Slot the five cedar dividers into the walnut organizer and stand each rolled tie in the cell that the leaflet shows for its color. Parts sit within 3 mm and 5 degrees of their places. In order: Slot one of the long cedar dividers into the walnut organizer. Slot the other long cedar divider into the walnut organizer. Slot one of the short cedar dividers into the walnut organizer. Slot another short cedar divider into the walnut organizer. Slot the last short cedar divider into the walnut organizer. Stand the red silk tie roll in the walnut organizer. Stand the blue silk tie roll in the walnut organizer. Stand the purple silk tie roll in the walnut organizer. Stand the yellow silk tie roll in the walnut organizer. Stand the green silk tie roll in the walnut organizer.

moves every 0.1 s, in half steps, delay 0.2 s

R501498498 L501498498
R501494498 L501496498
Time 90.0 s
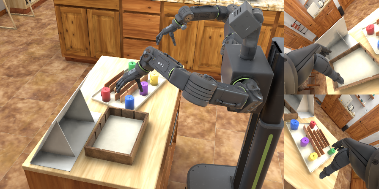C535 R534693654500600500401500510080t513490603i518589604m503590605r489590602l476588586e628658677 L486690531500600500600500490081t513510603i518411604m503410605r489410602l476412586e547643462

R502486500e498488500 L501486498e498488500
R504470499e500472500 L502470500e498472500
R504454499e500456500 L504454499e498456500
R503440497e496450501 L504442499e500446502
R501436498e494448501 L503436497e500444502
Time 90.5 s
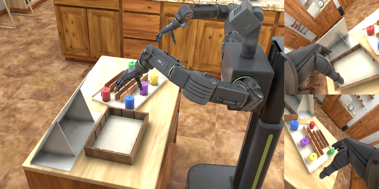C535 R534689654500600500401500510080t513490603i518589604m503590605r489590602l476588586e628654677 L486686531500600500600500490081t513510603i518411604m503410605r489410602l476412586e547639462

R501436498e494450501 L501436498e500444502
R502440500e496450501 L501440498e500446500
R504444499e498448500 L501444498e500446500
R504444499e498448500 L501446498e498446500
R503446497e498446500 L501446498e498446500
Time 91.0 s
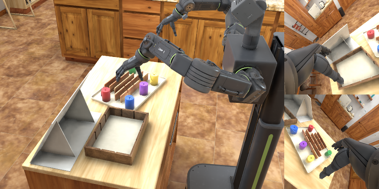C535 R534676654500600500401500510080t513490603i518589604m503590605r489590602l476588586e628643677 L486673531500600500599500490081t513510603i518411604m503410605r489410602l476412586e548627462

R501444498e498446500 L501444498e498446500
R501444498e496446501 L501444498e498446500
R501444498e498446500 L501444498e498446500
R503444497e498446500 L503446497e498446500
R504448499e500446500 L504448499e498446500
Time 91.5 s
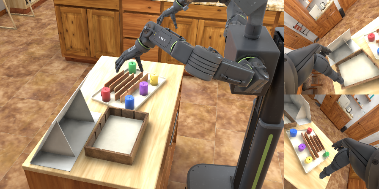C535 R534665654500600500401500510080t513490603i518589604m503590605r489590602l476588586e628631677 L486662531500600500599500490081t513510603i518411604m503410605r489410602l476412586e547616462

R504456499e500446500 L504458499e498450500
R502472500e500462500 L501472498e498464500
R501486498 L501486498
hold
hold
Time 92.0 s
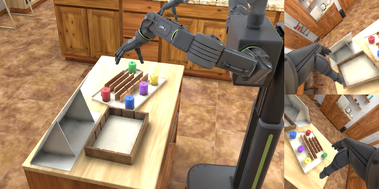C535 R534657654500600500401500510080t513490603i518589604m503590605r489590602l476588586e628622677 L486654531500600500599500490081t513510603i518411604m503410605r489410602l476412586e547607462

hold
hold
B502502504
B507508514
B511513523
B510512521
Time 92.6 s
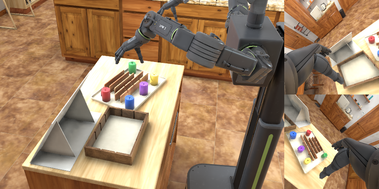C535 R533657653500600500400500509080t513490603i518589604m503590605r489590602l476588586e624622676 L486654530500600500600500491081t513510603i518411604m503410605r489410602l476412586e547607459

hold
B501502503
B501501502
B502501503
R500500500 B502502504
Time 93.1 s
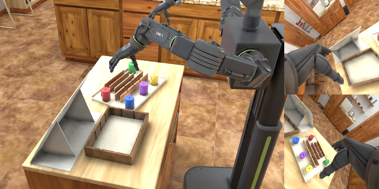C535 R523657643500600500400500504080t513490603i518589604m503590605r489590602l476588586e616621672 L483654517500600501600500496081t513510603i518411604m503410605r489410602l476412586e548606452

B503504506
B504505508
B504505509
B504505510
B505506510
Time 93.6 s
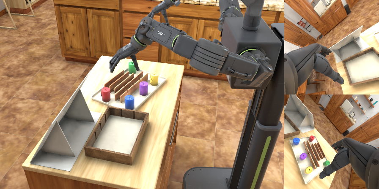C535 R519657640500600500400501502080t513490603i518589604m503590605r489590602l476588586e611622670 L482654513500600500600500498081t513510603i518411604m503410605r489410602l476412586e549607449

B506507511
B506507512
B506507513
B507508514
B507508514
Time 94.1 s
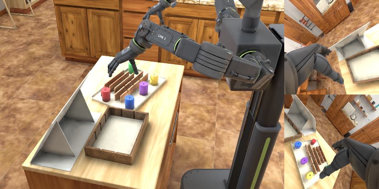C535 R513657632500600500400500498080t513490603i518589604m503590605r489590602l476588586e602622666 L480654504500600500600500502081t513510603i518411604m503410605r489410602l476412586e550607442

B507508514
B507508514
B507508514
B506508514
B506508514
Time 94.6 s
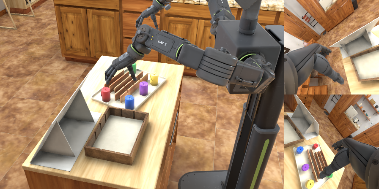C535 R504657622500600500400500493080t513490603i518589604m503590605r489590602l476588586e592622660 L479654492500600500600500508081t513510603i518411604m503410605r489410602l476412586e552607434

B507507513
B506507513
B506507512
B506506511
B505506510
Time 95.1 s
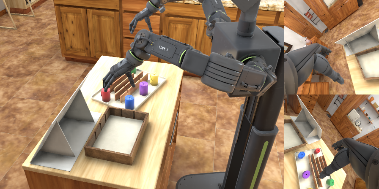C535 R497657612500600500401500487080t513490603i518589604m503590605r489590602l476588586e582622655 L478654481500600500599500513081t513510603i518411604m503410605r489410602l476412586e554607427

B504506509
B504505508
B503504507
B503503506
B502502505
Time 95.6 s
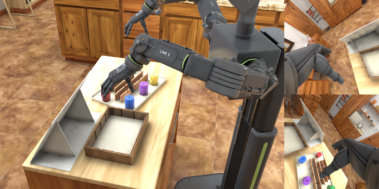C535 R492657604500600500401500484080t513490603i518589604m503590605r489590602l476588586e576622651 L478654473500600500599500516081t513510603i518411604m503410605r489410602l476412586e555607422

B501501503
B501501502
hold
hold
B500501501
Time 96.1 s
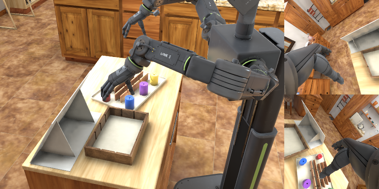C535 R490657601500600500402500482080t513490603i518589604m503590605r489590602l476588586e574622649 L478654470500600500598500518081t513510603i518411604m503410605r489410602l476412586e556607420

B501501502
B502501503
B502502503
B502503504
B502503505
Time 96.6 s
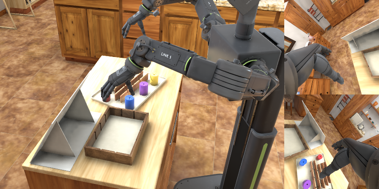C535 R489657600500600500402500482080t513490603i518589604m503590605r489590602l476588586e573622648 L478654468500600500598500519081t513510603i518411604m503410605r489410602l476412586e556607419

B502503505
B503503506
B503503506
B503504506
B503504507
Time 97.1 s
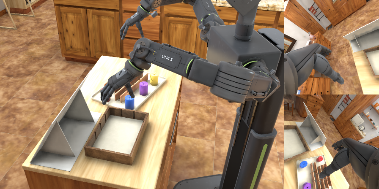C535 R487657596500600500402500480080t513490603i518589604m503590605r489590602l476588586e569622646 L479654464500600500598500520081t513510603i518411604m503410605r489410602l476412586e558607416

B504504507
B504504507
B503504507
B503504507
B503504507
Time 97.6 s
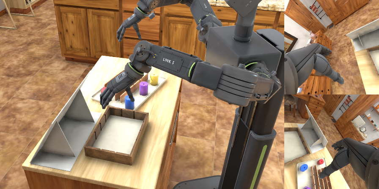C535 R484657590500600500403500477080t513490603i518589604m503590605r489590602l476588586e565622642 L479654458500600500597500523081t513510603i518411604m503410605r489410602l476412586e559607412

B503503507
B503503506
B503504506
B503503506
B503503505
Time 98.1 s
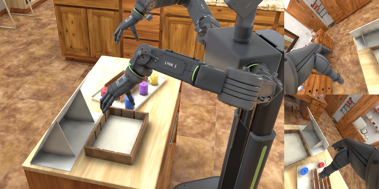C535 R481657585500600500403500475080t513490603i518589604m503590605r489590602l476588586e561622639 L479654453500600500597500525081t513510603i518411604m503410605r489410602l476412586e561607409

B502503504
B502502504
B502501503
B501501502
B501501502
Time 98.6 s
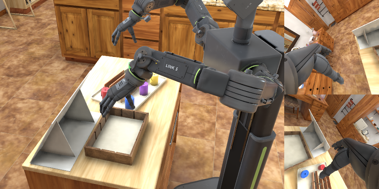C535 R479657580500600500404500473080t513490603i518589604m503590605r489590602l476588586e558622636 L480654448500600500596500527081t513510603i518411604m503410605r489410602l476412586e562607406

hold
hold
hold
hold
R488500502497508496500 L518498482
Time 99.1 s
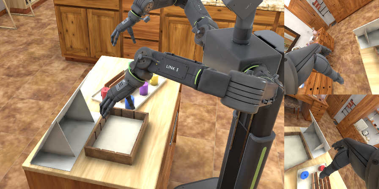C535 R478657580500600500404500473080t513490603i518589604m503590605r489590602l476588586e557622636 L479654448500600500596500528081t513510603i518411604m503410605r489410602l476412586e562607406

R467500508495516491500e460514495 L535498462
R440502512490526485500e440496482 L559500435
R421504518485534478500e437462470 L576500415
R407508520479540475500e429444456 L589500403
R399508519477544477500e424438446 L596500396
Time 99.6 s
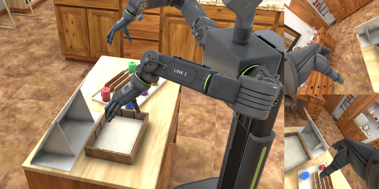C535 R470658582509599494401508485080t513490603i518589604m503590605r489590602l476588586e549621634 L487654439500600500596500528081t513510603i518411604m503410605r489410602l476412586e571609399

R392508520475546479500 L599498394
R390508520472546480500 L599498392
R388508522470544482500 L599500392
R390508524470544486500 L599500394
R396508525471542488500 L598500396
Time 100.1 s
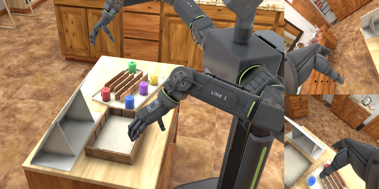C535 R448659586521593471404526513080t513490603i518589604m503590605r489590602l476588586e533611621 L507654417499600501596501528081t513510603i518411604m503410605r489410602l476412586e596622388

R404506522473538492500 L591498403
R427506517478528495500 L575500423
R448504511484520498500 L554500445498500498500
R464502509488514500500 L537500461
R471502508490512501500 L530498470
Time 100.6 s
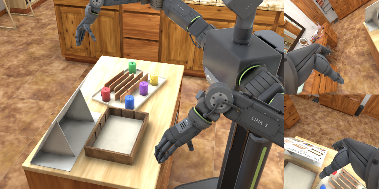C535 R430661589519584450412537530080t513490603i518589604m503590605r489590602l476588586e518614610 L524654399499600501596501527081t513510603i518411604m503410605r489410602l476412586e615638386

R475500507492510501500 L528498473
R479502505494510499500 L525498475
R485500504496508499500e486510484 L518498482e516500504
Re491506489 L511498489
L506500497
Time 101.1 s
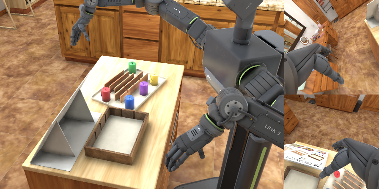C535 R424661590515581444415540534080t513490603i518589604m503590605r489590602l476588586e513617606 L529654393500600500596500527081t513510603i518411604m503410605r489410602l476412586e619641387

hold
hold
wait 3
R504498501
R506498501 L504498501
hold
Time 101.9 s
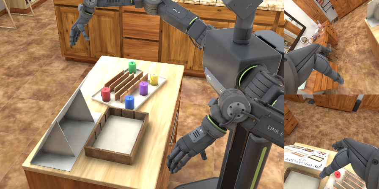C535 R423661590515581443415540534080t513490603i518589604m503590605r489590602l476588586e513617605 L529654392500600500596500528081t513510603i518411604m503410605r489410602l476412586e620641387

hold
hold
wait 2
Ri501500500r500487501l500496502
Ri502500500m501500500r500463494l502476506
Rm502500500r502448471l505451493
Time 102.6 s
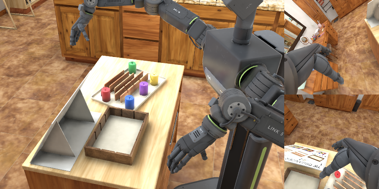C535 R424661591515581443415540535080t513490603i518589604m503590605r489589602l476588586e513617606 L529654392500600500596500528081t513510603i518411604m503410605r489410602l476412586e620641387

Rr502460456l506451469
Rr502484464l504473462
Rr501497484l501494472
Rl500501489
Rt500501500i500496501m500498500r500500497l500501496
